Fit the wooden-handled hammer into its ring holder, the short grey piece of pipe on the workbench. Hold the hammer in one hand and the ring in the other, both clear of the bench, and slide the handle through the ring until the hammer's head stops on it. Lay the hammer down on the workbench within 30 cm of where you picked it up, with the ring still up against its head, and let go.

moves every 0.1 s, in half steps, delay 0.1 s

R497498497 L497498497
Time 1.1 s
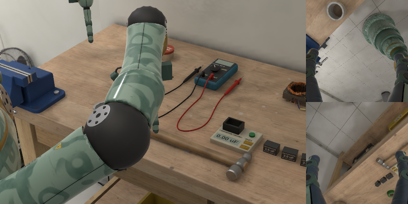C533 R497630443500600500481500598083t500451596i500549597e487598381 L462618510500600500518500402083t500550596i500451597e400587502

R497504497e512524505 L497504497e506514510
R499520498e526566509 L500518497e509542523
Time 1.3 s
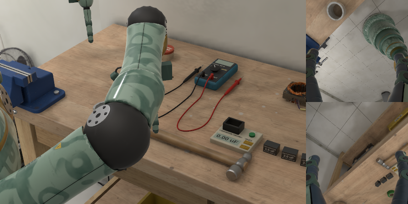C533 R497630443500600500481500598083t500450596i500549597e487598381 L462618510500600500518500402083t500550596i500451597e400587502

R500536497e533596514 L500536497e512566529
R500548497e530604517 L500548497e511576528
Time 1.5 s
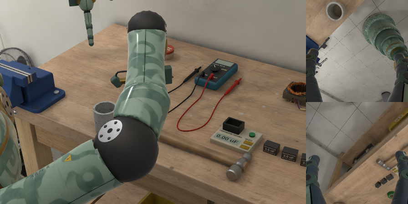C533 R497633443500600500481500598083t500450596i500549597e489604382 L462621510500600500518500402083t500550596i500451597e401591504

R497550497e524600516 L497550497e508574525
R496546495e518590519 L495544497e510568521
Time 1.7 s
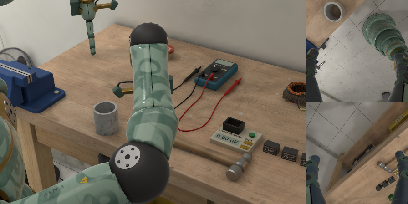C533 R497639443500600500481500598083t500450596i500549597e493615383 L463627510500600500518500402083t500550596i500451597e401599507

R497536497e511570517 L495534497e510560515
R497520497e503540510 L496520495e511544509
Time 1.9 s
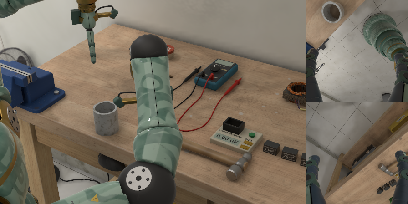C533 R497645443500600500482500598083t500450596i500549597e495628386 L462632510500600500518500402083t500550596i500451597e402610510

Le508522506
R496498495
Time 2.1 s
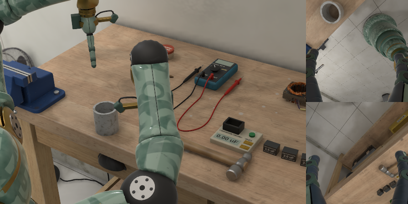C533 R497645443500600500481500598083t500450596i500549597e495630386 L462633510500600500518500402083t500550596i500451597e403613511

hold
hold
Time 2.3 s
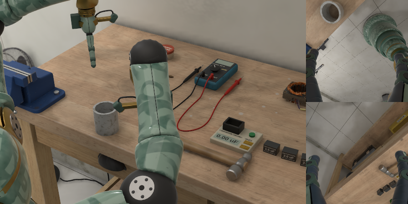C533 R497645443500600500481500598083t500450596i500549597e495630386 L462633510500600500518500402083t500550596i500451597e403613511

R499500498 L499500498
E500492
E500470
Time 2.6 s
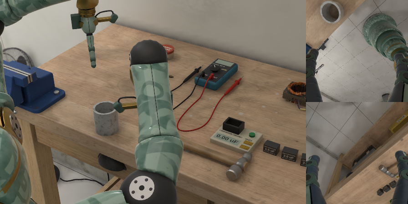C533 R497645443500600500481500598083t500450596i500549597e495630386 L462633510500600500518500402083t500550596i500451597e403613511

E500445
E500431
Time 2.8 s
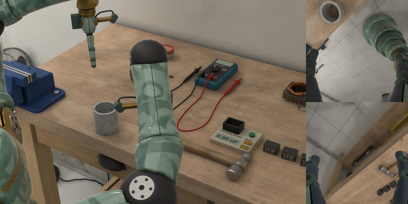C533 R497645443500600500481500598083t500450596i500549597e495630386 L462633510500600500518500402083t500550596i500451597e403613511

E500439
hold
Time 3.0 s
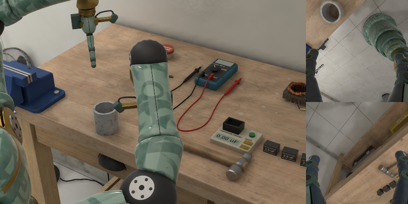C533 R497645443500600500481500598083t500450596i500549597e495630386 L462633510500600500518500402083t500550596i500451597e403613511

hold
hold
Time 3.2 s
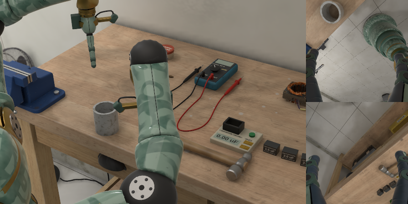C533 R497645443500600500481500598083t500450596i500549597e495630386 L462633510500600500518500402083t500550596i500451597e403613511

hold
hold
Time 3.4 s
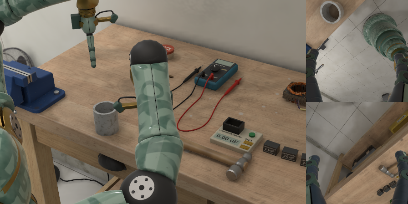C533 R497645443500600500481500598083t500450596i500549597e495630386 L462633510500600500518500402083t500550596i500451597e403613511

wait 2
L506504498497490500500t500492500i500511500e505488493
L514512498493480501500t500488500i500512500e510478487
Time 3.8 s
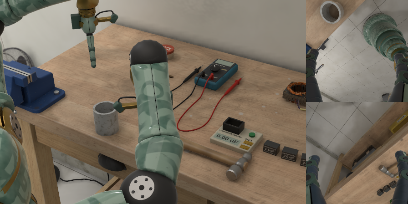C533 R497645443500600500481500598083t500450596i500549597e495630386 L462633510500600500519500402083t500549596i500451597e403612511

L527524501488464502500t500489500i500511500e521480490
L538534502484450503500t500491499i500510499
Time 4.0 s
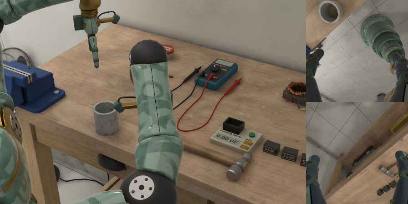C533 R497645443500600500481500598083t500450596i500549597e495630386 L465635510500600496528497404068t500540597i500461597e405610509

L547540500480440504500t500493500i500504500
L553542497479436503500t500494500i500504500
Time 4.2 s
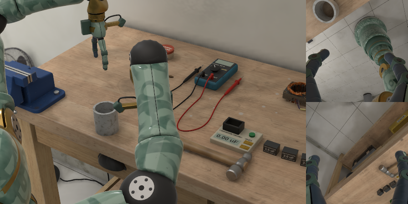C533 R497645443500600500481500598083t500450596i500549597e495630386 L469640510499599489547491412058t500535596i500466597e409609510

L557542493479436503500t500502501i500507500
L560544491479436503500t500489500i500526495e548508507
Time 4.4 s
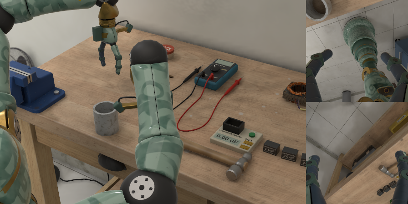C533 R497645443500600500481500598083t500450596i500549597e495630386 L474643510501599483562486423054t500532597i500467597e411609510

L563546488479436503500t500499500i500501500
L565548487479436503500t500498499i500501500
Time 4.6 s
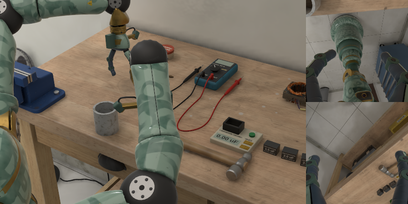C533 R497645443500600500481500598083t500450596i500549597e495630386 L482649509506596474582481446037t500528597i500481596e418610511

L568546484480436501500t500503499i500488501
L569546483480436501500
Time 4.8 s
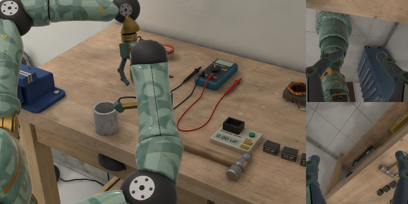C533 R497645443500600500481500598083t500450596i500549597e495630386 L490655508511594469593479469042t500529597i500476597e423610510

L573548480479436503500t500501500
L574550479479436503500
